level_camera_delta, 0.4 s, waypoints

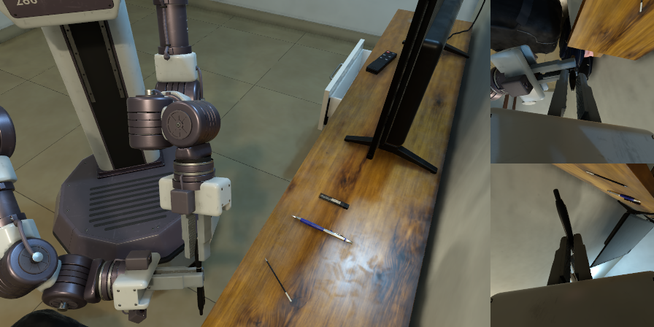R -65 553 291, 100 0 4, -3 56 83, 8. L -79 527 308, 2 83 -56, 91 -24 -34, 15. Camera 664, 0 70 71, 100 0 0

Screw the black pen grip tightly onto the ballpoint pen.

R500500500500500500492 L500500500500505496494
